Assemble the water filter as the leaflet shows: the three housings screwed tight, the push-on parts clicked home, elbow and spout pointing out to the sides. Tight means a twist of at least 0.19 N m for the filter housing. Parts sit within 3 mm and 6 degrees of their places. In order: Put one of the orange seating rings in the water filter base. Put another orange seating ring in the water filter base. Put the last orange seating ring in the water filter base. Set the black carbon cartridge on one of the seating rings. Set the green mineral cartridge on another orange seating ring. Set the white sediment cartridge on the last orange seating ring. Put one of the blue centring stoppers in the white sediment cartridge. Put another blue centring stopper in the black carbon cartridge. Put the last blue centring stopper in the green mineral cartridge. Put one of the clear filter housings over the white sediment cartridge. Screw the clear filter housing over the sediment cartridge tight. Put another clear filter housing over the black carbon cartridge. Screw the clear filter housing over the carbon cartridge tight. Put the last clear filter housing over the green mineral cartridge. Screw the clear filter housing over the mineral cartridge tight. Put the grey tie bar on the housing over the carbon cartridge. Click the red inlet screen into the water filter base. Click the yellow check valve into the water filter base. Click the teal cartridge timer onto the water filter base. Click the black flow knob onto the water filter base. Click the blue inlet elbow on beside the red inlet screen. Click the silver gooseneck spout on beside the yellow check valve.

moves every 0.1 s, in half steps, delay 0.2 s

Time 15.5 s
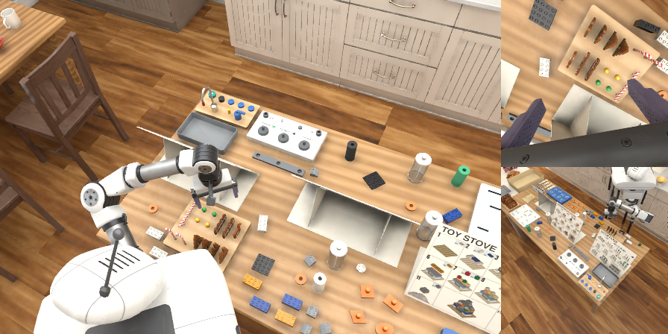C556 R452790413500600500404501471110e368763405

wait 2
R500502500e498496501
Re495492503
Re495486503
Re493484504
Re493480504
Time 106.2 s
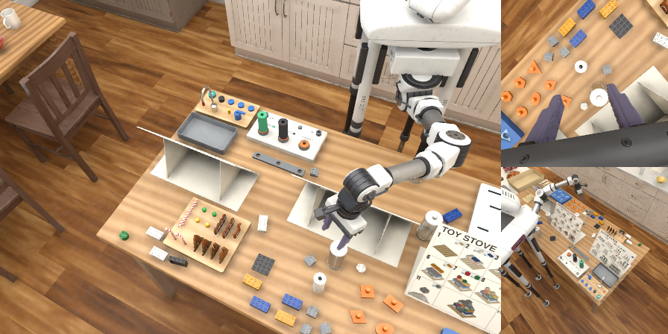C556 R538779369479597487446500584058e623749422

R486602479500502500500
R486606479
R486608479
R486606479
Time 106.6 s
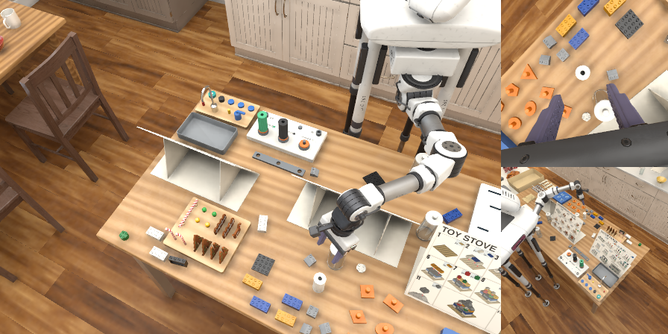C556 R535798365479597487447500585058e623758419

R487604481
R488600484
R491580487
R496558493
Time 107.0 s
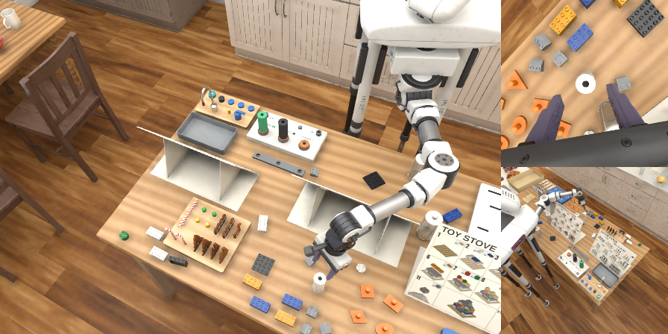C556 R532820361479597487447500585058e620769417

R501530498
hold
R500500500
hold
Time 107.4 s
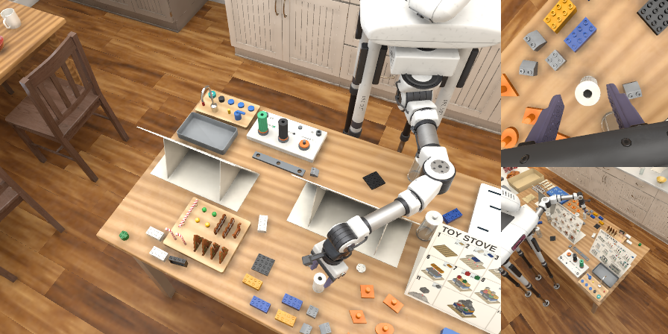C556 R532828360479597487447500585058e620773417

hold
Re498478501
Re496450507
R500498500500502500500e489438509
Re486438512
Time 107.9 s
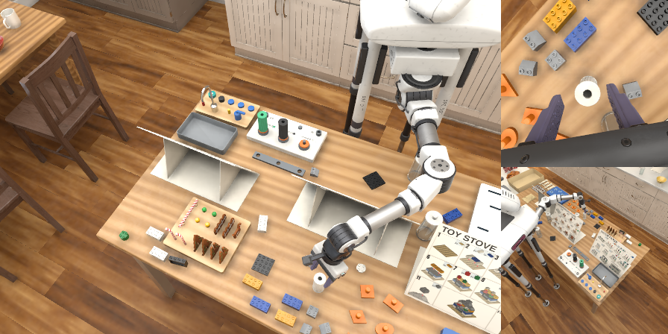C556 R531828360479597487447500585058e620772417

Re483438516
Re480444517
R500498500e478448518
Re473452519
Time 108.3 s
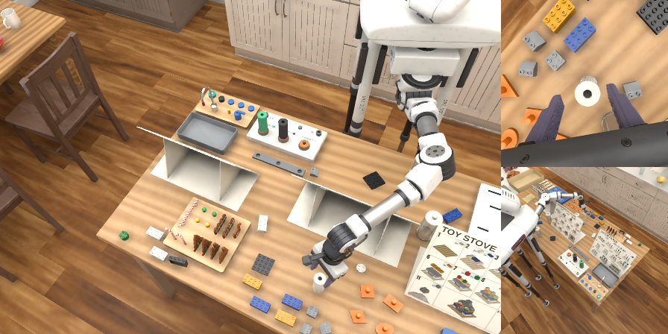C556 R532828360479597487448500585058e617759419

Re471454520
Re470458522
R500498500e473466519
R500498500500498500500e484482512
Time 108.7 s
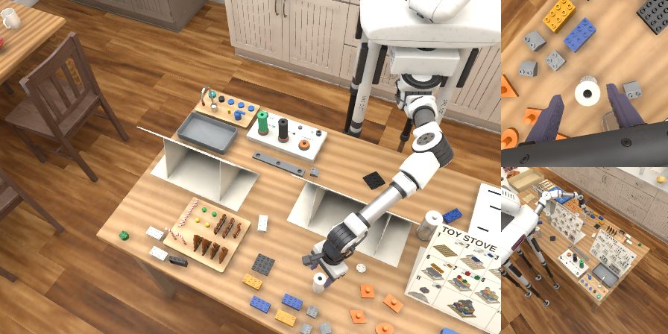C556 R531828360479597488448499585058e610747424

Re494494505
R500500500500500500500
hold
hold
R498516501
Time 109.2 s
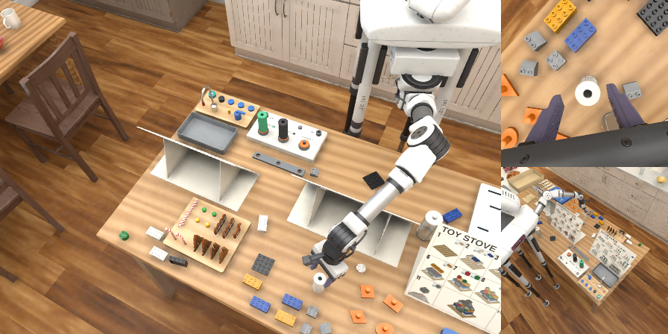C556 R532828360479597487447499585058e608744426

R498534501e508526488
R499548502e512538481
R500550500e514542481
R500548500e511540485
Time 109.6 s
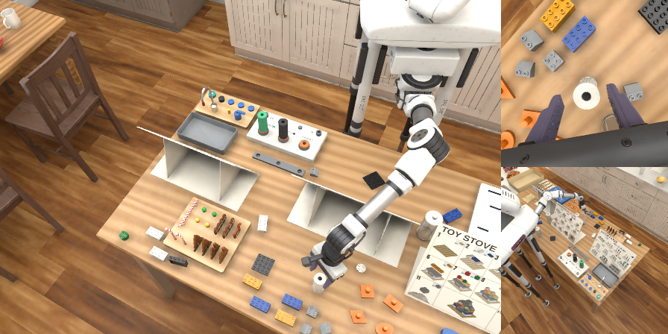C556 R531834361479597488447499585058e610749424

R500544500e508538486
R500536500e508532488
R500526500e507524492
R500514500
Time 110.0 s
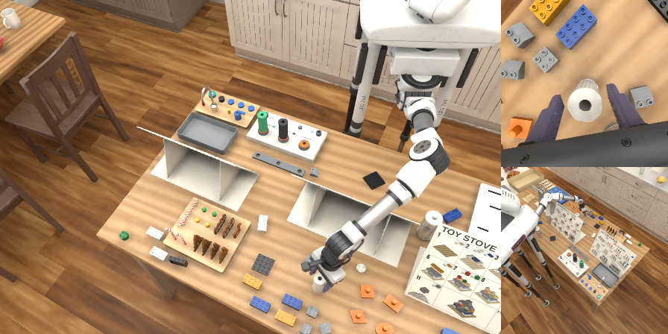C556 R531842361479597488448499585058e611755421

hold
R500500500
hold
R500500500500500500460
R500500500500500500460
R500500500500500500460
hold
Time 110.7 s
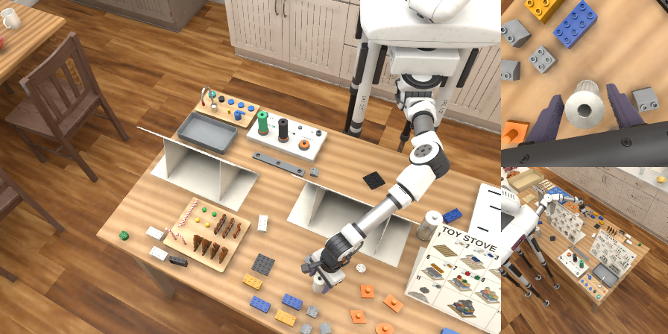C556 R531844361479597487447499585058e612758420

R500500500500500500460
R500500500500500500490
R500500500500500500490
R500500500500500500490
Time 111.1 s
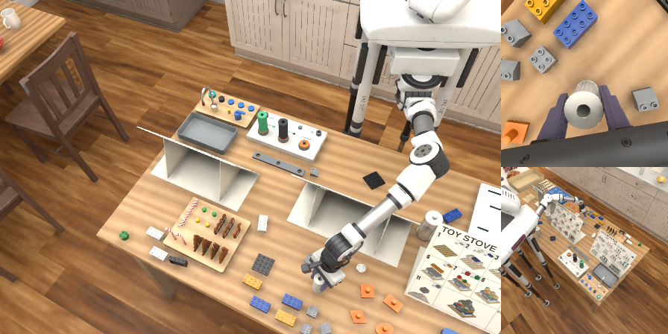C556 R531844361479597487447499585039e612758420

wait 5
R500478500500504500500e509500499
R499452502500510500500e517494499
R500424506500520500500e520482502
R498406512500530500500
R499394518500536500500
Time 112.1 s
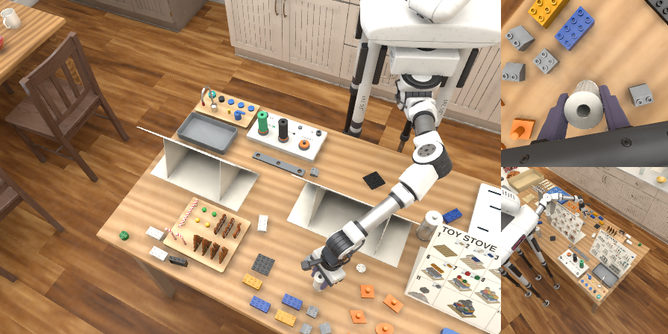C556 R531836361478597489454500589039e614756420

R500390527500538500500
R501394538500540500500e521474506
R499396546500540500500e523492501
R500402554502540499500e525498501
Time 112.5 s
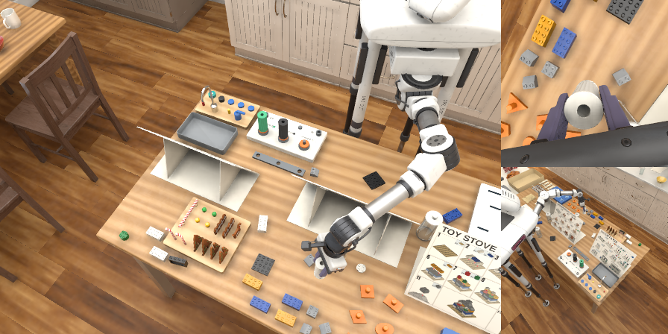C556 R531813367475597495479500598039e619749422

R500406563502540499500e518494501
R501412573501540498500e518496501
R501418580500540500500e515502498
R501426586500540500500e515500500
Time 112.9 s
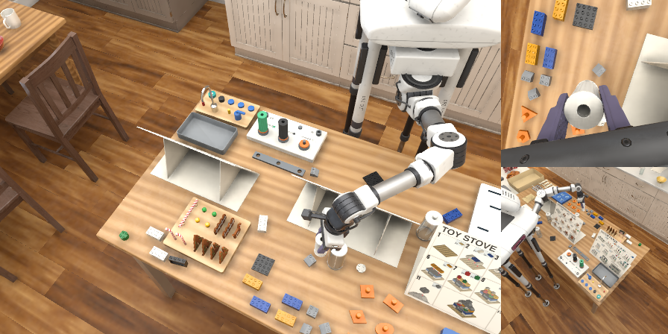C556 R531793379475597502507500600039e623748422

R501432592502540499500e511492503
R501440599502540499500e508480507
R500448602502538499500
R501456607500538500500
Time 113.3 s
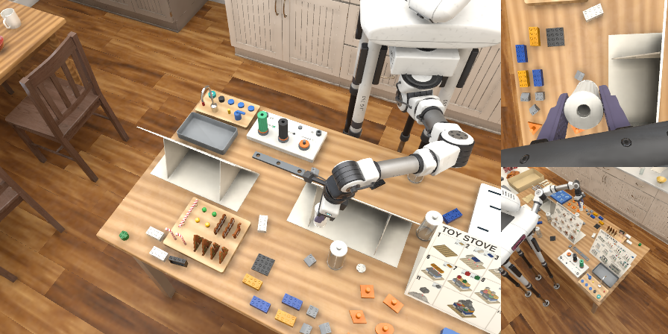C556 R531780395476597508532500595039e626747423

R502462609500540500500
R502470611502540499500
R501476613502540499500
R500484615502540501500
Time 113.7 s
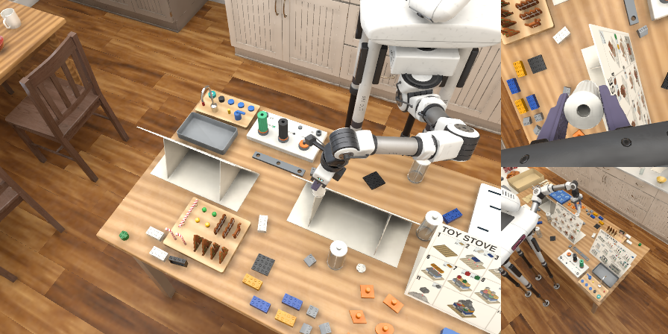C556 R532770420480597514560500580039e628742425

R502490618500540500500
R502498618502540499500
R502504616502540499500
R503512614502540499500
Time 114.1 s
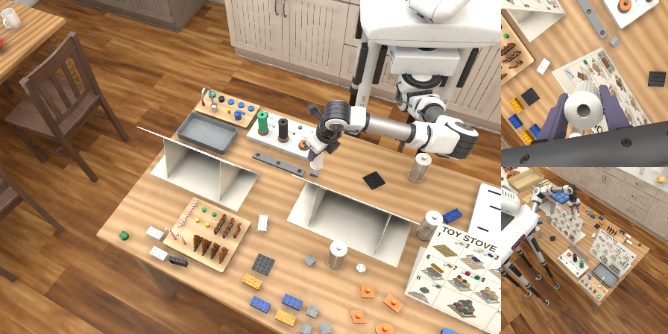C556 R532768443485597519580501560039e625741425

R503520614500538500500e460518494
R504526612500538500500e447534490
R503534607502540501500
R501542605502540499500
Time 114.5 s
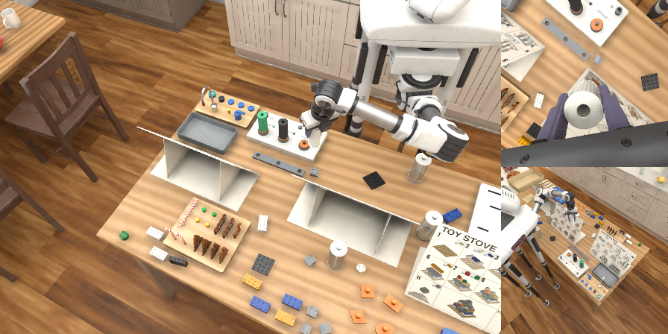C556 R533771464490597522592500539039e620743425

R503550601501540498500
R504560595500540500500
R504570589502538501500
R503578578502538501500
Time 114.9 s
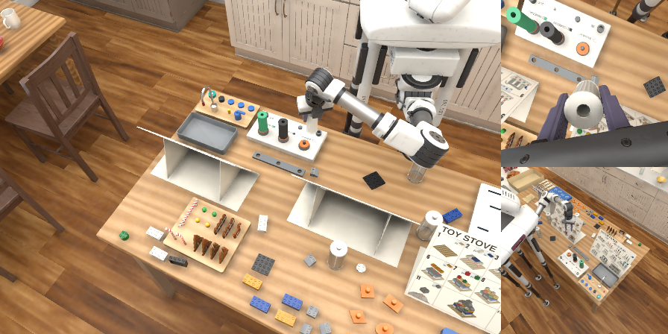C556 R533782488499597524600500507039e605749424

R504586570502538501500
R503594557500540500500
R502600547500540500500
R503602532500538500500
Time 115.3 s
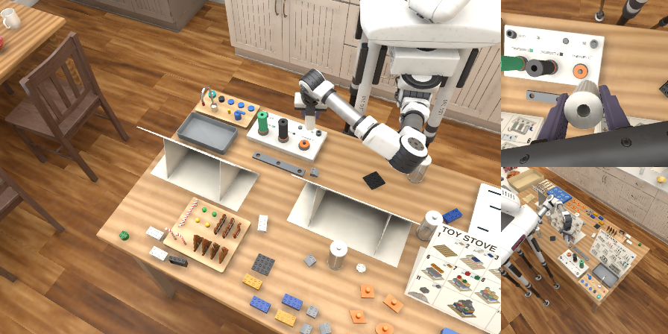C556 R534799503505597524598500479039e593758425

R502600521500534500500
R501584511500526500500
R501560504501518502500
R500532500
